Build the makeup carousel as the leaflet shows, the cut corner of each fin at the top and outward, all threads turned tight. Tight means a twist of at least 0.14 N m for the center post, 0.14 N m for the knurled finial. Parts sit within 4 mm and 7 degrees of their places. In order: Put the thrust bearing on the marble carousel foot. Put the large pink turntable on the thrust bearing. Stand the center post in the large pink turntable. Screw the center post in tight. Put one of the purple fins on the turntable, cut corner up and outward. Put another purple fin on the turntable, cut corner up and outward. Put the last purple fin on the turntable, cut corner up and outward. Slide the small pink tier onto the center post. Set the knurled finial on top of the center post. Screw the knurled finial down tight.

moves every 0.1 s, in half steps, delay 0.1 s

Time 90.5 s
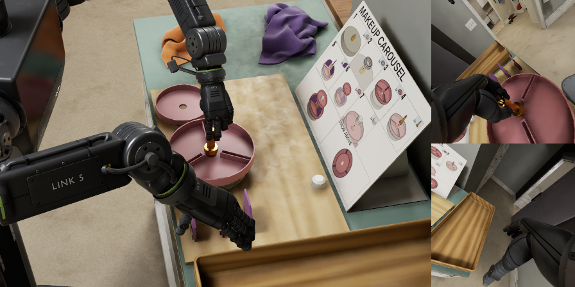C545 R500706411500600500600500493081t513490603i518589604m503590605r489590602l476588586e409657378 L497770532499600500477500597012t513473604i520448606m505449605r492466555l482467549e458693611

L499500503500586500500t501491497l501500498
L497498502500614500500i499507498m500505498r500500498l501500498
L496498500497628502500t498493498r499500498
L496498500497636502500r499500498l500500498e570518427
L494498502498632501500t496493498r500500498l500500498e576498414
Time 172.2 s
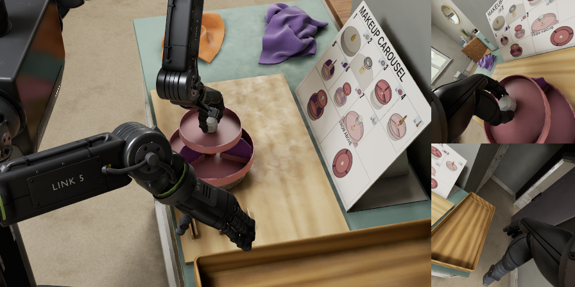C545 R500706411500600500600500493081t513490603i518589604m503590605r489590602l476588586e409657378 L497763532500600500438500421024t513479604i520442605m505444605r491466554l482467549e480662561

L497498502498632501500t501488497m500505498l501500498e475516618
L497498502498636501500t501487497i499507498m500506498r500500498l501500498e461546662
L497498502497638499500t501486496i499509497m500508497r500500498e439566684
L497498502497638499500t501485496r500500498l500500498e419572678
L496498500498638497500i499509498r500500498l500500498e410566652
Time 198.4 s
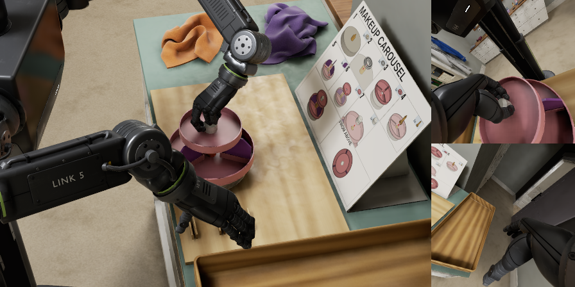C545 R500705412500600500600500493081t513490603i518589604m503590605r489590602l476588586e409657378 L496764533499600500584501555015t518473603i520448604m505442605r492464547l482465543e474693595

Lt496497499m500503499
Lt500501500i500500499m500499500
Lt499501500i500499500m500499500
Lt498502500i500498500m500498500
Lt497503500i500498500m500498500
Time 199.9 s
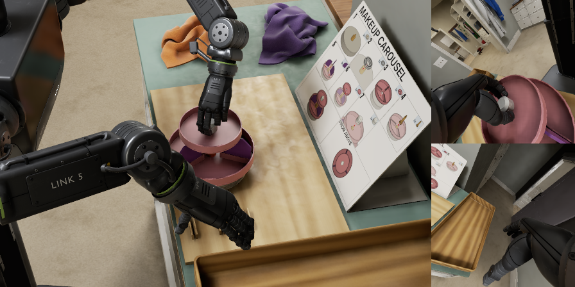C545 R500706411500600500600500493081t513490603i518589604m503590605r489590602l476588586e409657378 L496763532500600500529500596027t512480605i520440605m505440606r492466555l482467550e464690607

Lt500501500i500505500m500500499
Lt500499499i500501500m500502499
L498500501500502500500t500494499i499502500m500506499
L498500501500532500500t501489498i499504499m500507499r500500498l500500498
L498500501500570500500t501486497i499506498m500508498e539506461
L498498501500600500500r500500497l501500498
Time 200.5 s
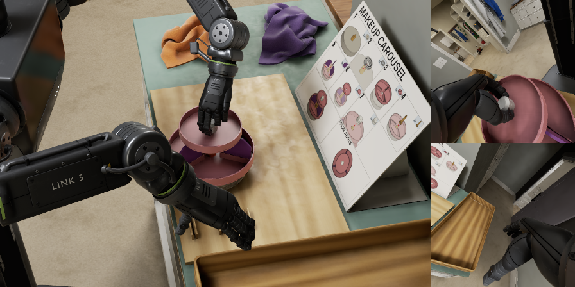C545 R500706411500600500600500493081t513490603i518589604m503590605r489590602l476588586e409657378 L496764532500600500538500592023t514478605i520443606m505442606r492466554l482467549e466691604

L498498501500610500500t499488497l501500498
L497498499500584500500t495489497r500500498
L499498498500546500500t493490497r500500498l500500498
hold
Lt491490497r500500498l500500498
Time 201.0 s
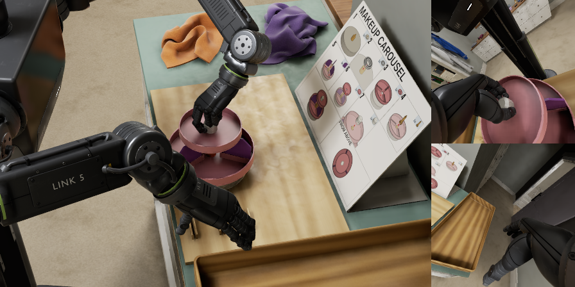C545 R500706411500600500600500493081t513490603i518589604m503590605r489590602l476588586e409658378 L496764532500600500583501555020t519477604i520445605m505443606r492466551l483467546e474693595

hold
Lt493491498i500502500m500506498r500500498
Lt496496499i500501500m500503499r499500500
Lt500501500i500499500m500499500r500500501l500500501
Lt500501500i500499500
Lt500502500i500498500m500498500
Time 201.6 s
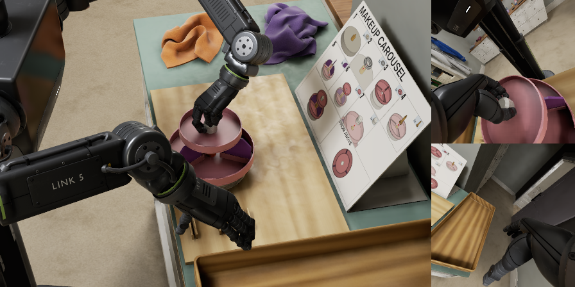C545 R500706411500600500600500493081t513490603i518589604m503590605r489590602l476588586e409658378 L496764532500600500584500555023t519479605i520444605m505442606r492466550l482467545e474693595

Lt499502500i500498500m500497500
L498498501500496500500t499504500i500495500m500495500
L498500501500462500500t496508500i500492500m500494500r500500502l500500501e482492523
L497500502500416500500t495506500i500494501r500500503
L497500502502382499500t495504500r500500503l500500501e440488569
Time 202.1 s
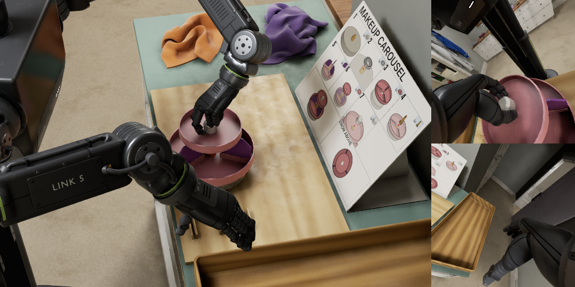C545 R500706411500600500600500493081t513490603i518589604m503590605r489590602l476588586e409658378 L497764532500600500571500570037t516486605i520436605m505435606r492467552l482467546e471692598

L495498503500370500500t496496500i500502500m500503499r499500504l500500504
L497496502497400499500t498493500i500506500m500506500e447482551
L497496499496442500500i500506500m500506500
L499498498t500495500i500506500m500505500
Lt500495500i500506500m500501500
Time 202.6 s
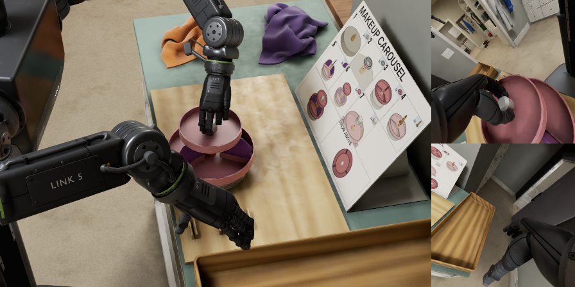C545 R500706411500600500600500493081t513490603i518589604m503590605r489590602l476588586e409658378 L496763532500600500515500599026t513480605i520443606m505440606r491467556l482467550e462689608

Lt500498500i500506500
Lt500497499i499502499m500503499
Lt501488497i499506498m500507498r500500498l500500499
L498500501502502499500t501480494i498509497m500510497l501500498
L498500501500526500500t502477492i498512496m500511496r500500497
L498498501500556500500i498512496m499512495l501500498
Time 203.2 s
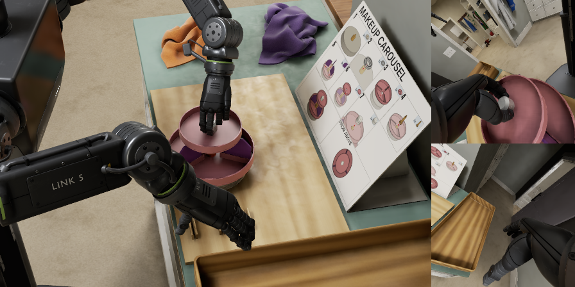C545 R500706411500600500600500493081t513490603i518589604m503590605r489590602l476588586e409658378 L496764532500600500519500598022t513477604i520444605m505441605r491467554l482467549e462689608

L498498501500580500500r500500498l501500498e542516461
L498498501500590500500t499479493i499513496m500511496r500500498
L498498501500592500500r500500498l500500498e550502444
L497498499500590500500t494480493r500500498l500500498
L497498499500568500500
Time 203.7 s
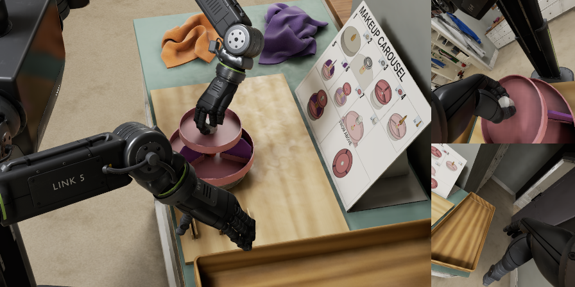C545 R500706411500600500600500493081t513490603i518589604m503590605r489590602l476588586e409658378 L496764532500600500577500563017t520475604i520447605m505443605r492467551l482467546e472692598

L500498500500538500500t493484494i499509497m500509497r500500498l500500499
Lt496494498i499502499m500503499r500499500
Lt500501500i500497500m500499500r500500501l500500501
Lt499503501i500497501m500498500
Li500497501m500498500
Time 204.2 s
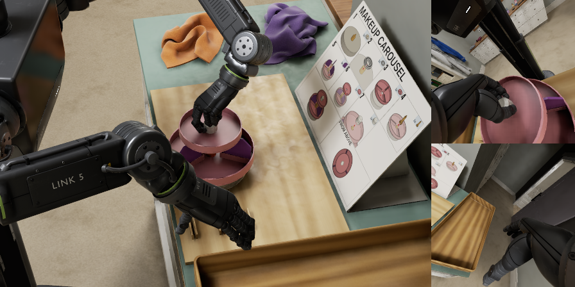C545 R500706411500600500600500493081t513490603i518589604m503590605r489590602l476588586e409658378 L496764532499600500584501554021t522476604i520445605m505441605r492467551l482467546e474692595

L499498498t498503500i500497500m500498500
Lt498505500i500494500m500496500
Lt494510500i500491500m500494500r500500502l500500501
Lt491510500i500493500
Lt493506500l501501502
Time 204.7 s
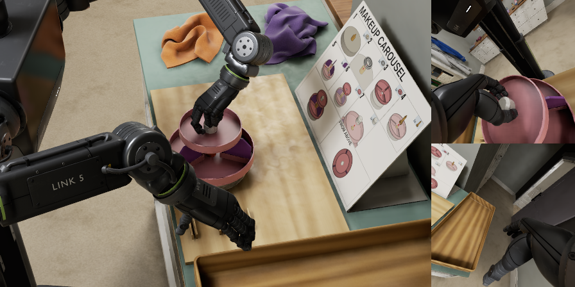C545 R500706411500600500600500493081t513490603i518589604m503590605r489590602l476588586e409658378 L497763532499600500584500555039t515487604i520436605m505435605r492467553l482467547e474692595

Lt496501500r500500502
Lm501500500l500500501
Ll500500501
L498490501r500499501
L498480501l500500501
L498460501
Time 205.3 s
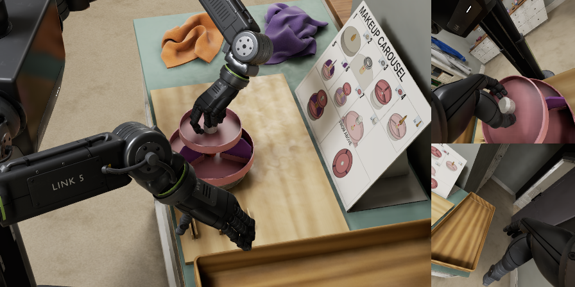C545 R500706411500600500600500493081t513490603i518589604m503590605r489590602l476588586e409658378 L497762532499600500584500555039t513486604i520435605m506435605r492466555l482468549e474692595

L497444502499498498500t500502500i500498500m500498500r500500501e493470507
L493434519499484498500t500508500i500492500m500492500l500499501
L487434539500466500500t500513500i500487500m500487500
L480444572500440500500t500514500i500487500m500487500
L474454597501418502500t500509500
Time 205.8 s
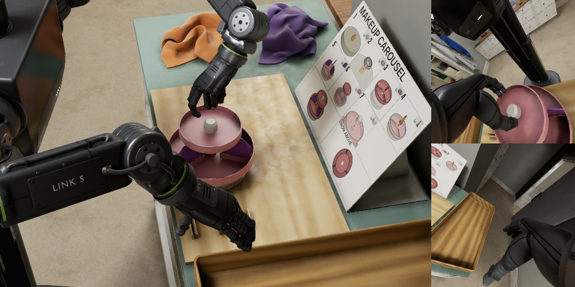C545 R500706411500600500600500493081t513490603i518589604m503590605r489590602l476588586e409658378 L495749537500600500573500569062t513498605i520423605m506423605r492466556l482467550e466686604

L469462612500404500500
L467464616498398501500
L467466611498400501500
L470468605499404503500
L476474584501422502500
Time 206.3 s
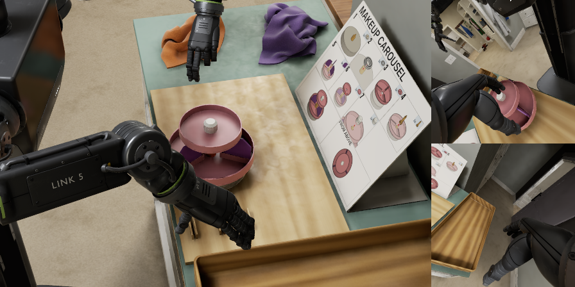C545 R500705411500600500600500493081t513490603i518589604m503590605r489590602l476588586e409658378 L489742562500600500507500600069t513502605i520420605m506420605r492466556l482467550e431692624

L483480563501444502500
L489490535501468502500
hold
L498498504
hold
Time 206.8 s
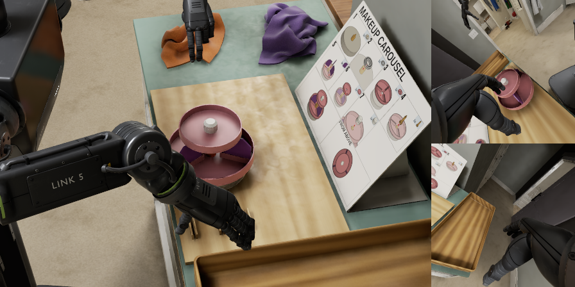C545 R500706411500600500600500493081t513490603i518589604m503590605r489590602l476588586e409657378 L487739570500600500481500598069t513502605i520420605m506420605r492466556l482467550e419697627

hold
hold
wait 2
L498500497
hold
hold
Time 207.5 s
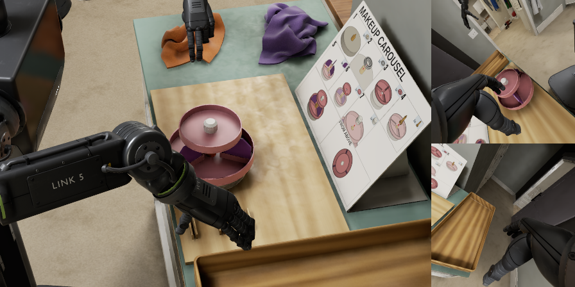C545 R500706411500600500600500493081t513490603i518589604m503590605r489590602l476588586e409658378 L487739570499600500481500598069t513502605i520420605m506420605r492466556l482467550e419697627

L497498499
hold
hold
hold
hold
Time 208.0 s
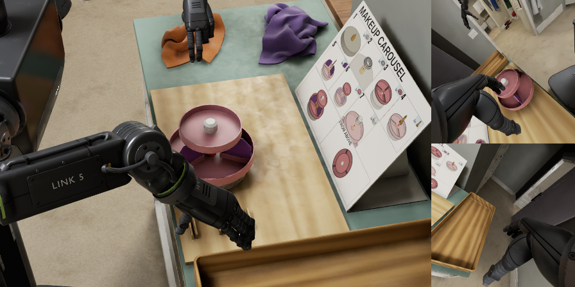C545 R500706411500600500600500493081t513490603i518589604m503590605r489590602l476588586e409658378 L487739570499600500481500598069t513502605i520420605m506420605r492466556l482467550e419697627

hold
hold
hold
hold
hold
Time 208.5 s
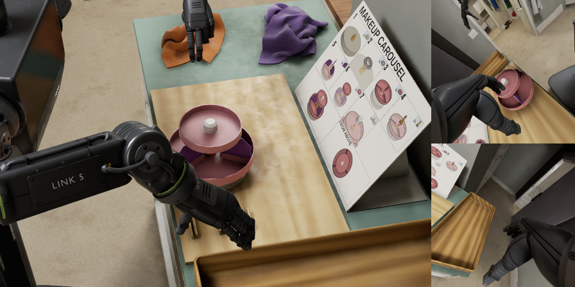C545 R500706411500600500600500493081t513490603i518589604m503590605r489590602l476588586e409658378 L487739570499600500481500598069t513502605i520420605m506420605r492466556l482467550e419697627

done
